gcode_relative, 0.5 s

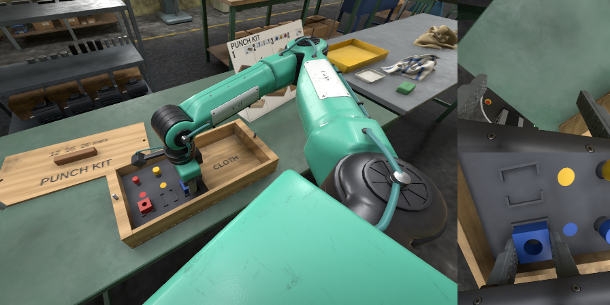R 404 -179 855, 1 0 -100, 98 -21 0, 38. L 518 206 978, -1 0 -100, 40 -92 0, 110. Base. Head -44 49. Camera 110 -54 1328, 48 -45 -75, -69 -73 0

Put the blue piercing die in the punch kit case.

T1 G91 G1 X1.2 Y2.0 Z17.4 A-2.8 B4.6 C-0.2 S0.0
T2 G91 G1 X0.4 Y-0.2 Z-0.2
